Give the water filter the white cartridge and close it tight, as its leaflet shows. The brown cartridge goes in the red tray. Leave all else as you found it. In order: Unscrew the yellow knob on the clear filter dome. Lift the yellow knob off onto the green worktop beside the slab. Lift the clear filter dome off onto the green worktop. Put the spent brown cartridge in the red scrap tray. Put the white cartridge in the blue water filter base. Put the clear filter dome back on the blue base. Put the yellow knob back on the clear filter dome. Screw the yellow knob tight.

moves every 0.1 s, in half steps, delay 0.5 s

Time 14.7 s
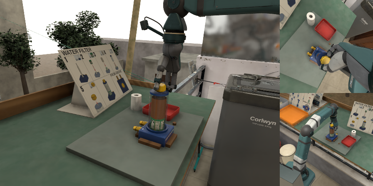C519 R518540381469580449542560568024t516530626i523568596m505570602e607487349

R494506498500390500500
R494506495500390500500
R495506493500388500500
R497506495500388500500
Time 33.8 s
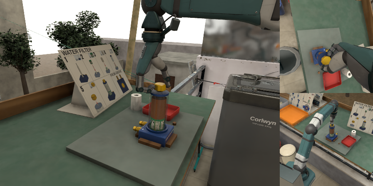C519 R521540382559580510421560486026t514531624i523571596m504573601e594495352

R503500500500396500500
R502502501501400498500
R502502501501408498500
R502502501501430498500
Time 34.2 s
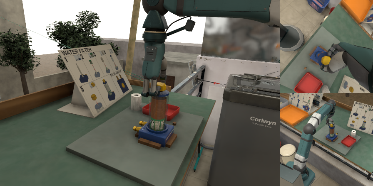C519 R520540384527580554463560429026t514531624i523570596m504574600e596492349

R502502501498456499500
R502502501500480500500
R502502501500494500500
hold
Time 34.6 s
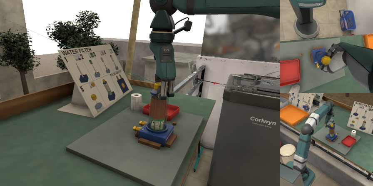C519 R518540384481580558524561424026t514531624i523570596m504573600e602489347

hold
Rt504491500i500499500m500499500
Rt506490500
Rt506489501i500501500m500501500
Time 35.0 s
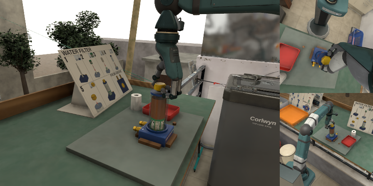C519 R518540383462580547550561438026t514531624i523570596m504573600e605487346

Rt501489500i500501500m500501500
Rt497495500
Rt496499499
hold
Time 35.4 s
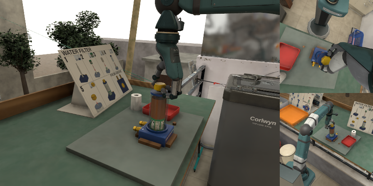C519 R518540383462580547550560438028t515528624i523570596m504573600e605487346

Rt498502500
hold
hold
R500500497500512500500
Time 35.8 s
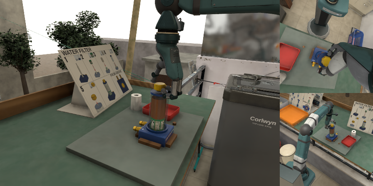C519 R518540383462580547550560438040t517517625i523571596m504573600e605487346

R501500496500526500500
R501502496500550500500
R498502496500574500500
R495500496500590500500
R496500499500602500500
R494500501500608500500
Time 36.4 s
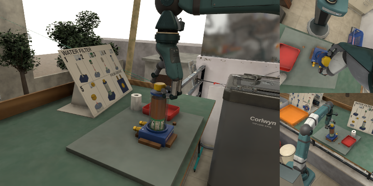C519 R518540383462580547549560437038t515519625i523571596m504573600e604488346

R495500503500608500500
R495502503500608500500
R496502505500610500500
R499500504500612500500
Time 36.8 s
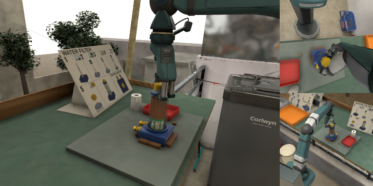C519 R518540383486580559518560422038t515519625i523571596m504573600e601489347

R499500504500612500500
R499500504500612500500
R501500506500612500500
R501498506502612501500
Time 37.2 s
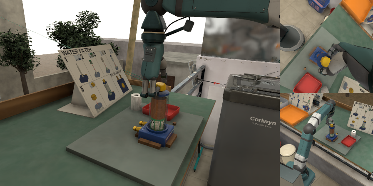C519 R519540383538580547450560438038t515519625i523571596m504573600e595494350

R503498505502612501500
R502500504500610500500
R503500502500610500500
R505500504500608500500
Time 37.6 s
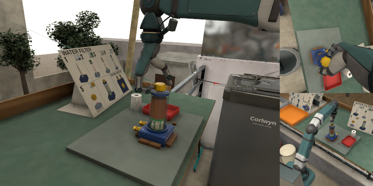C519 R520540382561580503421561496038t515519625i523571596m504573600e593496353

R506498502500608500500
R504500501500606500500
R504500498500604500500
R504500498500604500500
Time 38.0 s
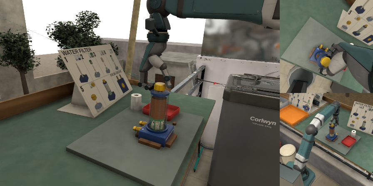C519 R520540381547580462438560550038t515519625i523571596m504573600e597493354

R505500497500602500500
R505500497500602500500
R502500497500600500500
R502500497500594500500
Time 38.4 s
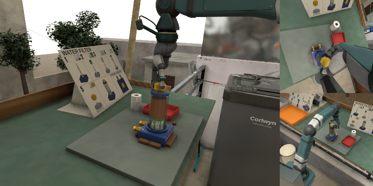C519 R519540381499580440503560580038t515519625i523571596m504573600e603489351

R500500497500584500500
R497500498500560500500
R494500498500536500500
R496500499500518500500
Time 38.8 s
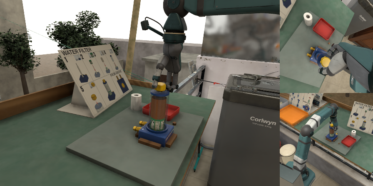C519 R518540381457580458558560555038t515519625i523571596m504573600e608486348

hold
hold
Rt500508500
Rt499509500
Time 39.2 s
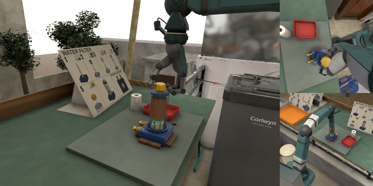C519 R517540382440580490579560513038t515519625i523571596m504573600e609485346

Rt500513499
Rt500513498
Rt501513497
Rt501513497
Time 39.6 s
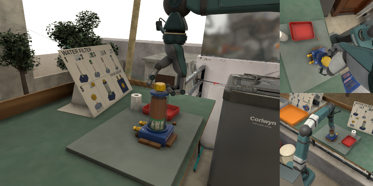C519 R517540382440580495579560507038t515519625i523571596m504574600e609486346

Rt500513497
Rt500513497
Rt499513497
hold
hold
